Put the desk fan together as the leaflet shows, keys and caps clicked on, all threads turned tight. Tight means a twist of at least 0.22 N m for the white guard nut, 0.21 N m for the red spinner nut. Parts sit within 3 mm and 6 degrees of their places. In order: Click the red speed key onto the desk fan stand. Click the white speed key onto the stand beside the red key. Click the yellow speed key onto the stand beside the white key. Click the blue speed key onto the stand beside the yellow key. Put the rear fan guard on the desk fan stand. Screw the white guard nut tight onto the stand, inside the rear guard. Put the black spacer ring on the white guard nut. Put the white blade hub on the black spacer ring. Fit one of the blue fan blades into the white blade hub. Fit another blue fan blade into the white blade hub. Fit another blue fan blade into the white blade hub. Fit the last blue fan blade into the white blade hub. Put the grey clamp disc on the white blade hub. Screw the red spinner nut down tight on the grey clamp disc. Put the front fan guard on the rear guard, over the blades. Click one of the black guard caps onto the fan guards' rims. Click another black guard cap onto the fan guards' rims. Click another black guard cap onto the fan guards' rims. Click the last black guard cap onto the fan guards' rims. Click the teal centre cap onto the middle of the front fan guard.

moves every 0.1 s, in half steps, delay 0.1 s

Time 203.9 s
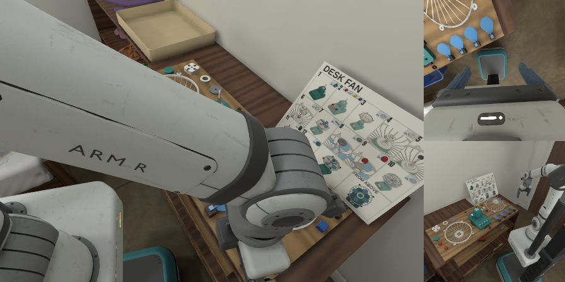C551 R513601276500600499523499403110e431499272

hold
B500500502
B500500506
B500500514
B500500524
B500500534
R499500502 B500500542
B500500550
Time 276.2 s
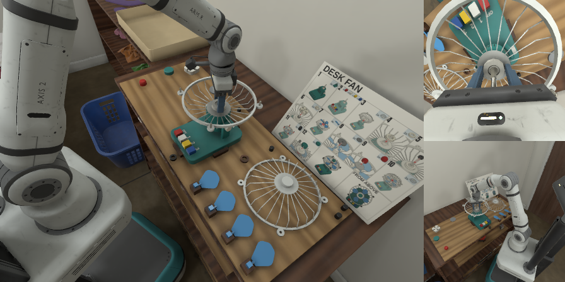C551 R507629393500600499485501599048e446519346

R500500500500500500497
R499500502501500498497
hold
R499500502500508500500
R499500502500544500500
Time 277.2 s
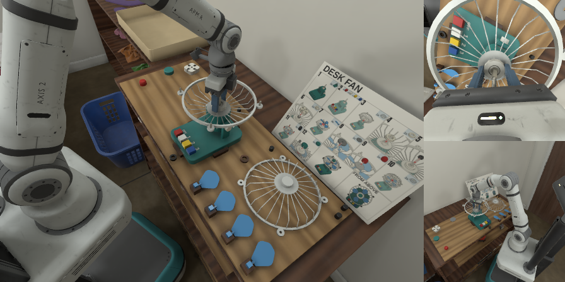C551 R507629393501600499553501585045e446519346

R500500500501606498500
R500500500500604500500
R500500500500604500500
R499500502500604500500
R499500502500604500500
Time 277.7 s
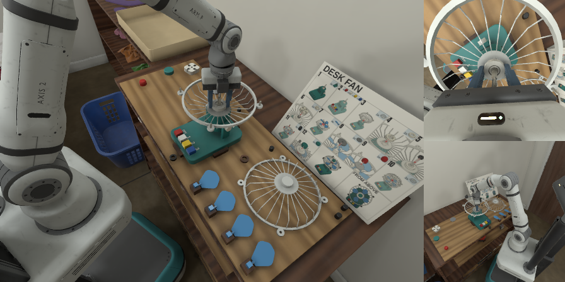C551 R507630393500600499600500502045e446519346

R499500502500604500500
R499500502501604498500
R499500502498602499500
R499500502500602500500
R499500502500604500500
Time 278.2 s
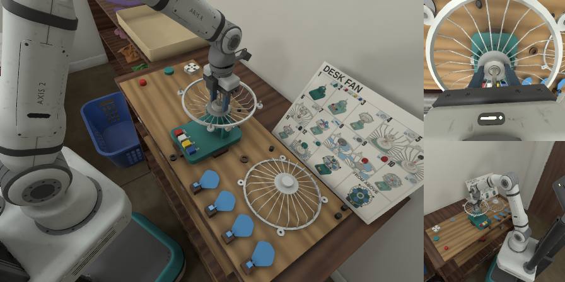C551 R507630393501600499558499418045e447519346

R499500502500604500500
R499500502500604500500
R499500502500604500500
R499500502500604500500
R499500502500604500500
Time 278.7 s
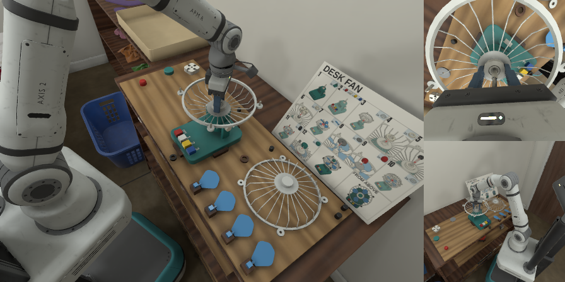C551 R507630393500600499464499407045e447519346

R499500502500604500500
R499500502500604500500
R499500502498602499500
R499502502500602497500
R499502502501604498500
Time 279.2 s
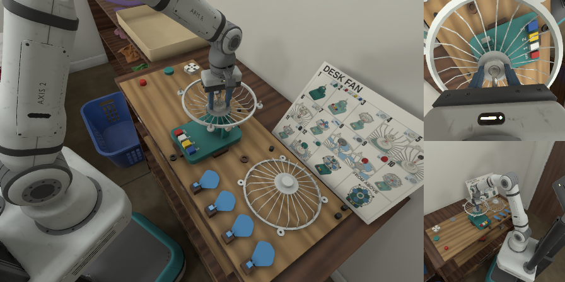C551 R507630393500600499402500478045e447519346

R499500502501604498500
R499500502500596500500
R499500502500560500500
R499500502500522500500
hold
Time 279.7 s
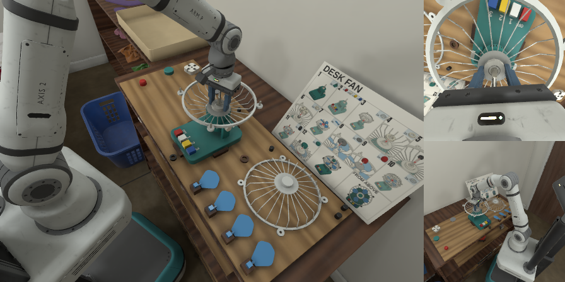C551 R507630393500600499419501559045e447519346

hold
R499500502500498500514
hold
hold
hold
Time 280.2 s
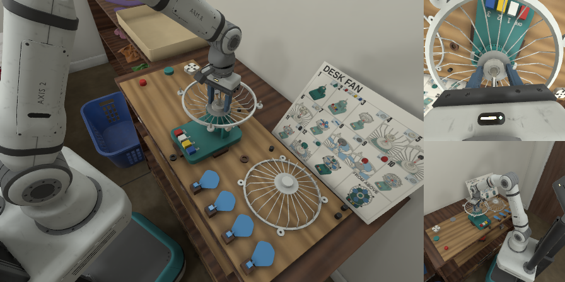C551 R507630393500600499420501560057e447519346

R500500500500492500500
R500500500500456500500
R500500500500418500500
R500500500500400500500
R500500500500398500500
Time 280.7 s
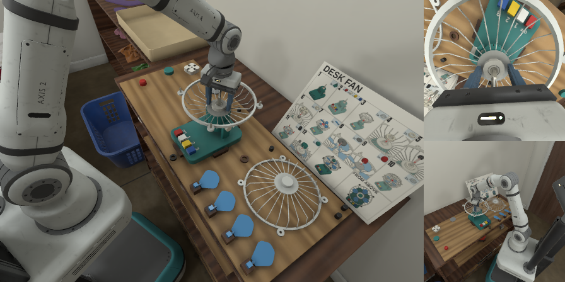C551 R507630393501600499402501522059e447519346

R500500500500396500500
R500498500500396500500
R500498500499398502500
R500500500499398502500
R500500500502396501500
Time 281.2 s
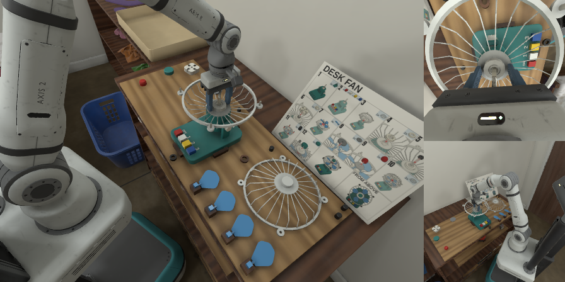C551 R507630393501600499427500431059e447519346

R498500499502396501500
R500500497500396500500
R500500500500396500500
R500500500499398502500
R500498500499398502500
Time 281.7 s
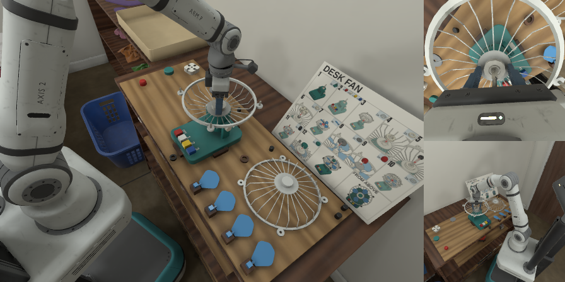C551 R507630393501600499517499402059e447519346

R500500500500396500500
R500500500500396500500
R500500500500398500500
R500500500500398500500
R500498500500396500500
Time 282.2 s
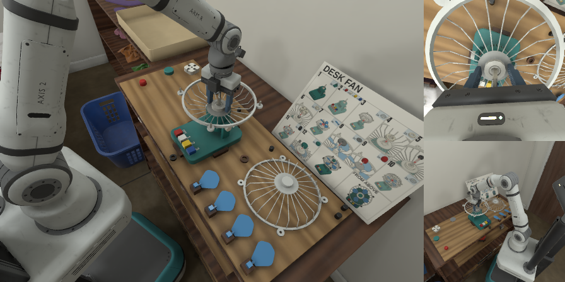C551 R507630393501600499587499451059e447519346

R500498500500396500500
R500500500500396500500
R500500500500398500500
R500500500500398500500
R500500500500396500500
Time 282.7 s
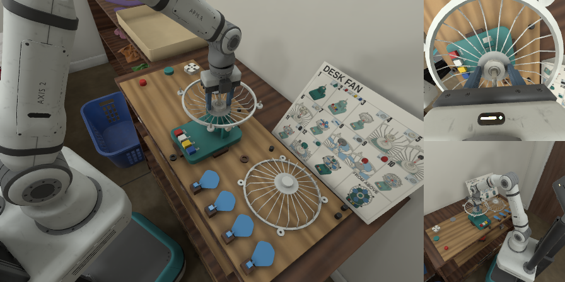C551 R507630393501600499589500545059e446519346

R498500499499396502500
R498498499499396502500
R500498500500398500500
R500500500500404500500
R500500500500440500500
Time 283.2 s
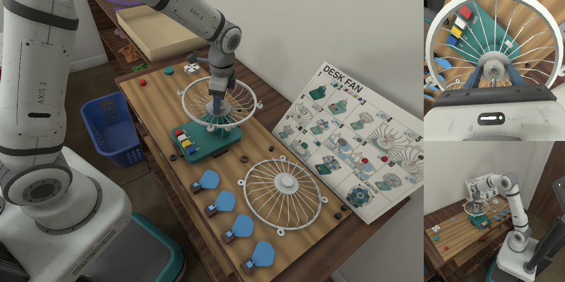C551 R507630393501600499512501599059e447519346

hold
hold
R501500498500500500497
hold
R500500500
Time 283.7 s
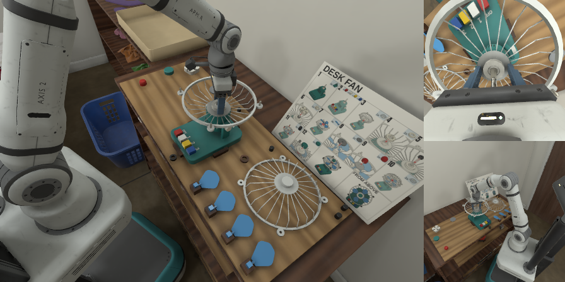C551 R507630393501600499486501599059e447519346

R500500500500500500497
hold
R500498500500500500497
hold
R500500500500500500497
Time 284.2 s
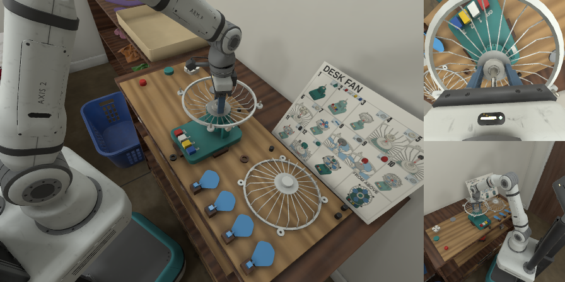C551 R507630393501600499486501599050e447519346

hold
R500500500500500500497
hold
R499500502500500500497
hold
hold
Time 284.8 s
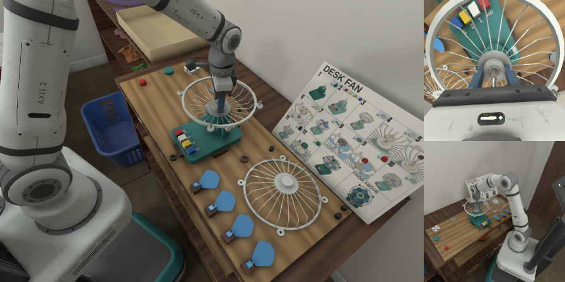C551 R507630393501600498486502599045e447519346

R499500502502508501500
R499500502501544498500
R499500502501582498500
R499500502500600500500
R499500502500604500500
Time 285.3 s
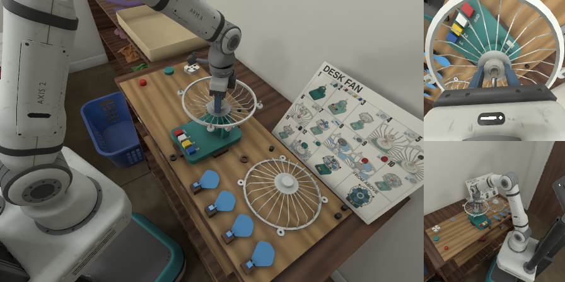C551 R507630393501600499527501596045e447519346

R499500502501604498500
R499500502501604498497
R499500502500604500500
R499500502500604500500
R499500502501604498500
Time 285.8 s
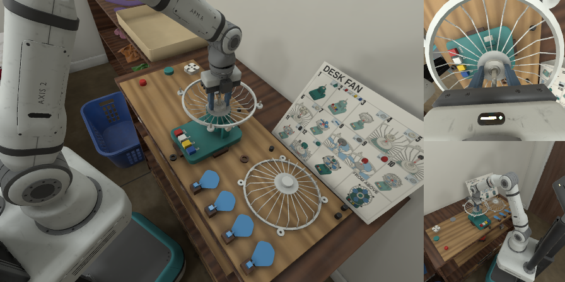C551 R507630393500600498595500531045e447519346

R499500502501604498500
R499500502501604498500
R499500502500604500500
R499500502500604500500
R499500502500604500500
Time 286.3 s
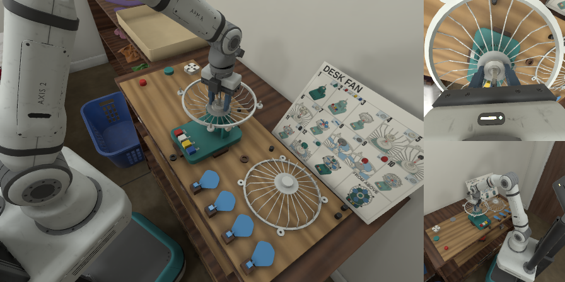C551 R507630393500600499573499431045e447519346

R499500502500604500500
R499500502500604500500
R499500502498604499500
R499500502498604499500
R499500502500604500500
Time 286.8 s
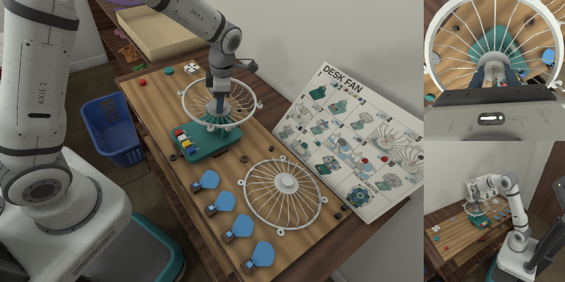C551 R507630393501600499493499400045e447519346

R499500502501604498500
R499500502501604498500
R499500502500604500500
R499500502500604500500
R499500502501604498500
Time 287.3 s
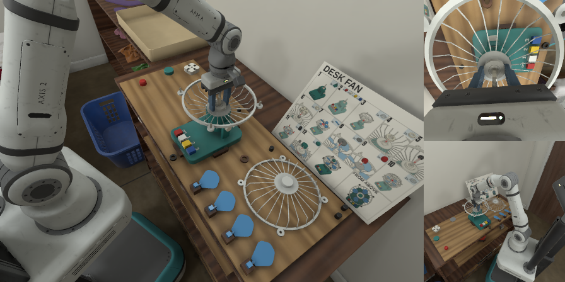C551 R507630393500600499413500450045e447519346

R499500502501604498500
R499500502501604498500
R499500502500604500500
R499500502500598500497
R499500502501560498500
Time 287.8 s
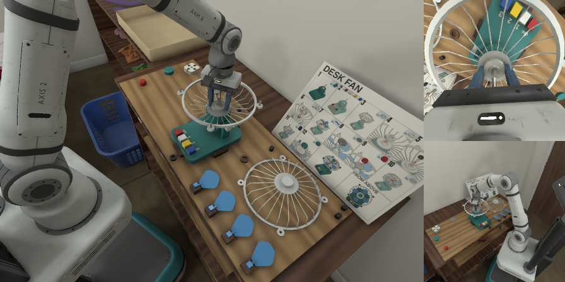C551 R507630393500600499410501544044e447519346

R499500502501522498500
R499500502500504500500
hold
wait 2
R499500502500498500515
hold
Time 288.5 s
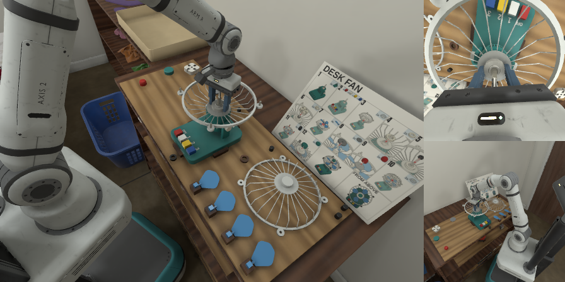C551 R507630393501600499420501560044e447519346

hold
hold
hold
hold
R500500500500478500500
R500500500500436500500
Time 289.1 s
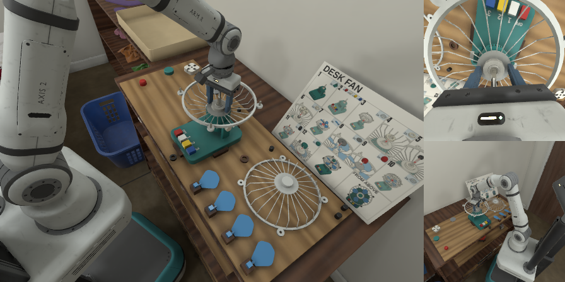C551 R507630393501600499418501557059e447519346

R500500500500406500500
R500500500500398500500
R500500500500396500500
R498500499500396500500
R498498499499396502500
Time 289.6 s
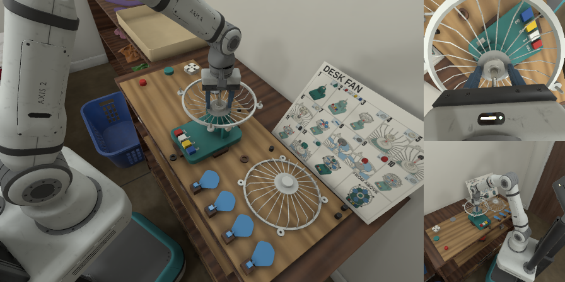C551 R507631393501600499402501482059e447519346

R500498500499396502500
R500500500500398500500
R501500498500398500500
R501500498500396500500
R500500500499396502500
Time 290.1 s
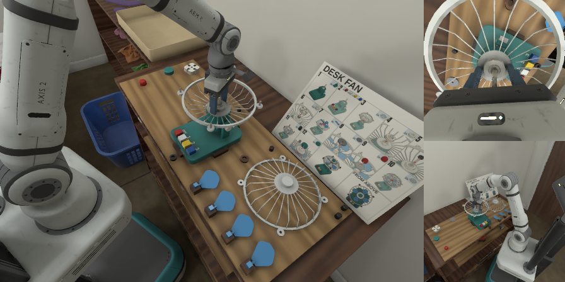C551 R507630393501600499460500408059e447519346

R500500500499398502500
R500500500502398501500
R500500500502396501500
R500498500500396500500
R500498500500396500500
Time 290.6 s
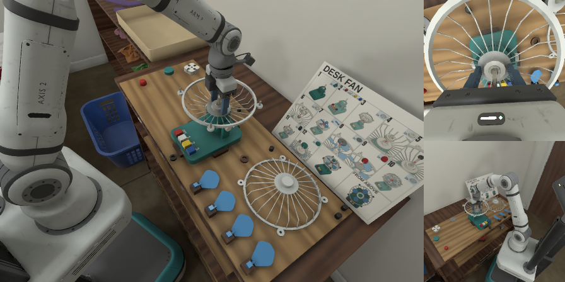C551 R507630393501600500562499422059e447519346

R500500500500398500500
R500500500500398500500
R500500500500396500500
R500500500500396500500
R498500499500398500500
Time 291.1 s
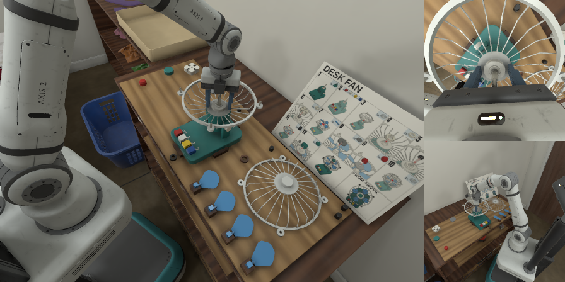C551 R507630393501600500600500508059e447519346

R498498499500398500500
R500498500500396500500
R500500500500396500500
R500500500500396500500
R500500500500396500500
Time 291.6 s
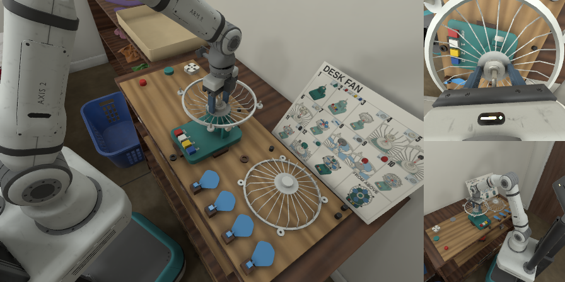C551 R507630393500600499557500582059e447519346

R500500500500398500500
R500500500500420500500
R500498500500462500500
hold
R500500500500500500500
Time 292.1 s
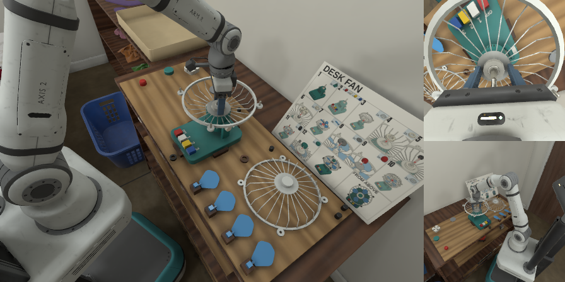C551 R507630393501600499485501599059e447519346

R500500500500500500497
hold
hold
R500500500500500500497
hold
R500500500500500500497
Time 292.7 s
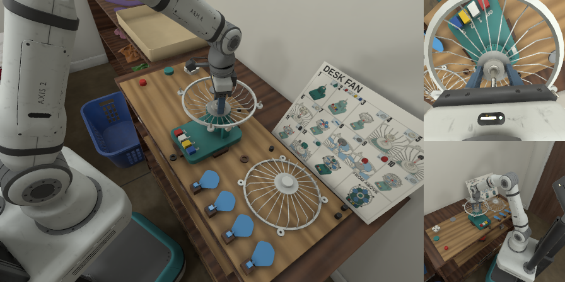C551 R507630393501600499485501599053e447519346

hold
R498500499500500500497
hold
R500500500500500500497
hold
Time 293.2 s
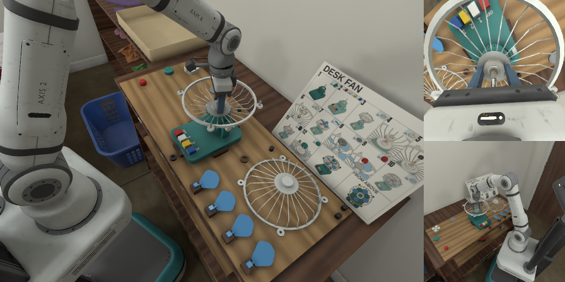C551 R507630393501600499485501599047e447519346

R502500501500500500497
hold
hold
R502498501500524500497
R502500501500566500500
R502500501501594498500
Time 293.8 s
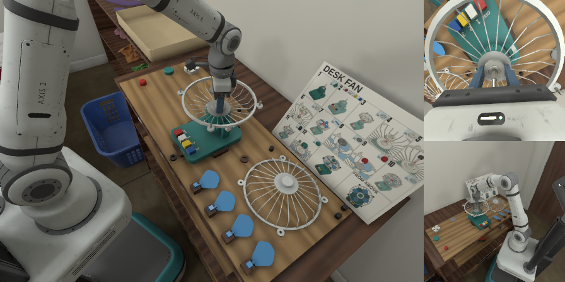C551 R507630393500600499498501600044e447519346

R502500501501602498500
R502500501500602500500
R500500500500602500500
R500500500498602499500
R500500500498604499500
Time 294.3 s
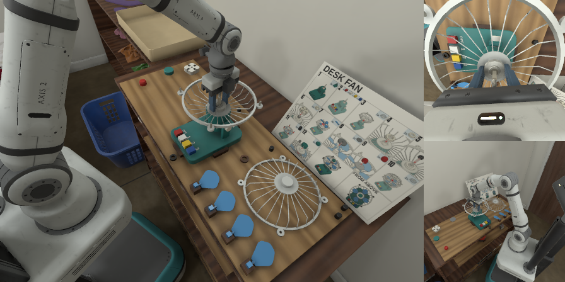C551 R507631393500600499586500551044e447519346

R500500500501604498500
R500500500501602498500
R500500500498602499500
R498500499498602499500
R498500499500602500500
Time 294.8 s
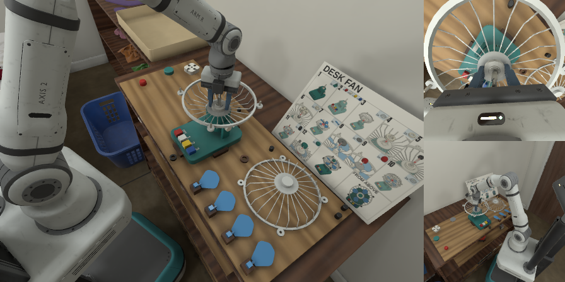C551 R507631393500600499594499466044e447519346

R498500499500602500500
R497500500498602499500
R497500500498602499500
R497500500500604500500
R497500500501604498500
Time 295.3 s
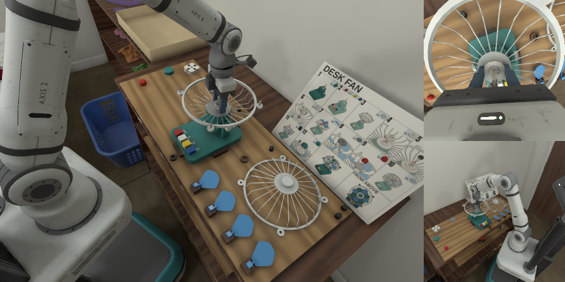C551 R508631393500600499525499403044e447519346

R497500500500602500500
R496500502500604500500
R495500504500608500507
R496500505500608500507
R499500502500582500500
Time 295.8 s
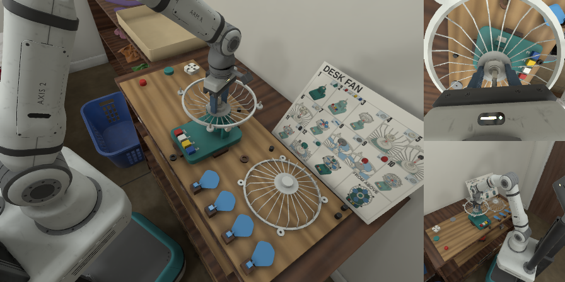C551 R507631393501600499435500424047e447519346

R502500501500540500507
R499500502500510500507
R499500502500502500500
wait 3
R499500502500500500515
hold
hold
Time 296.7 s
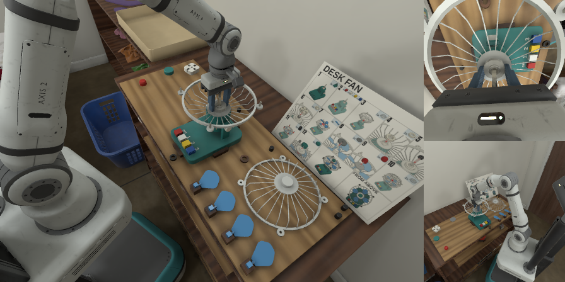C551 R507631393501600499417500445044e447519346

hold
hold
hold
R501482498500500500479
R501452498
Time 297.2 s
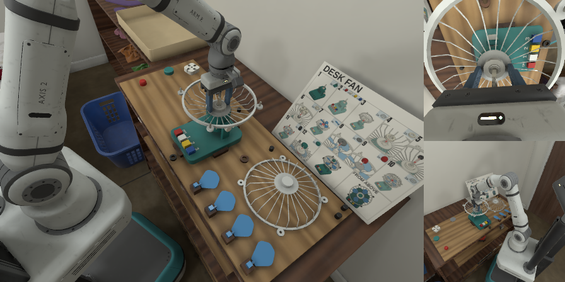C551 R507631393500600499417500445060e446519346

R497426498501498498500
R492410494500492500500
R481412486500480500500
R471428475500468500500
R457450465499454502500
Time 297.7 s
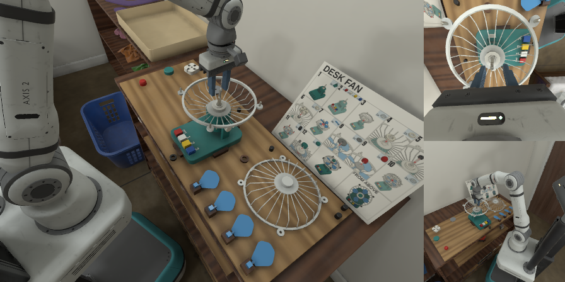C551 R505612391501600499421500439039e438514339

R447472457499442502500
R441494453502436501500
R437512450502434501500
R436528449499432502500
R436542449499432502500
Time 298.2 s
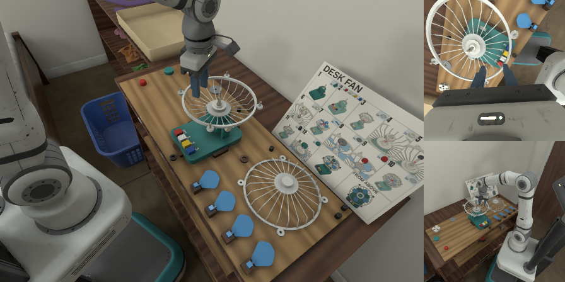C551 R489607378501600500470500405039e422508326

R437554450500434500500
R441566453500436500500
R449578459500442500500
R457588465499452502500
R469596474499468502500
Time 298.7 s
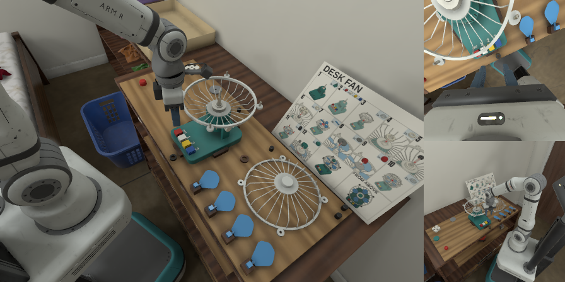C551 R473625366501600500529500404039e417507322

R482600487500482500500
R494598495
R498588499500498500500
R500572500
R500554500
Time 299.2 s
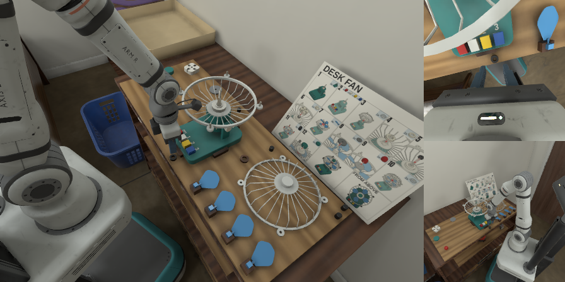C551 R470649363500600500540500409039e432511333

R500534500
R500514500
hold
hold
hold
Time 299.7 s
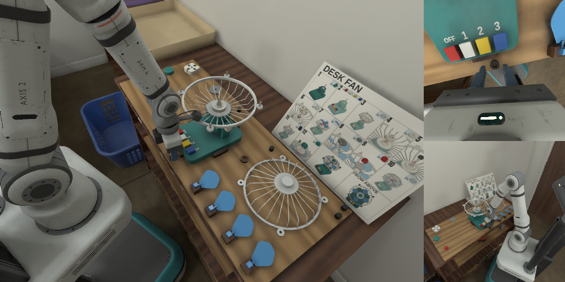C551 R470657363500600500540500409039e439514339

R500514500
R500528500
R502528501
R501518498
R500508497
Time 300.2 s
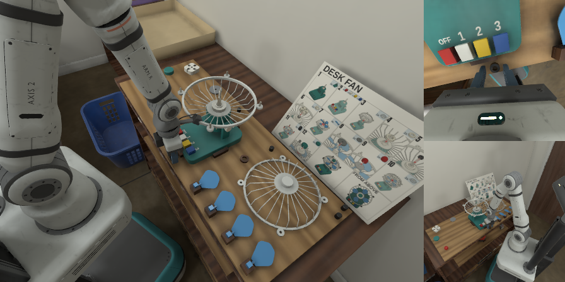C551 R470662363500600500540500409039e443517343

R500502500
hold
R500500500500500500462
hold
hold
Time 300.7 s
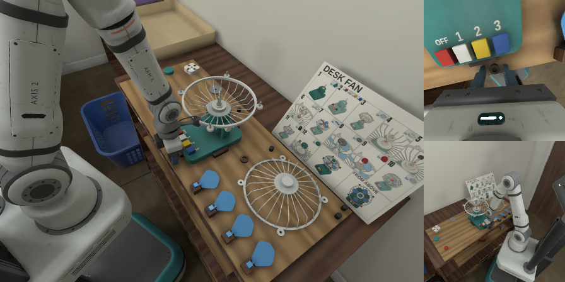C551 R470663363500600500540500409036e444517343

hold
hold
hold
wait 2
R500468500
R500436500
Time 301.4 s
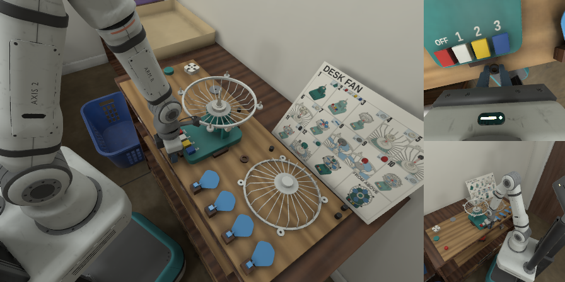C551 R470662363500600500540500409021e444517343

R498412499
R502400501
R506396505
R511396508
R522398517499498502500
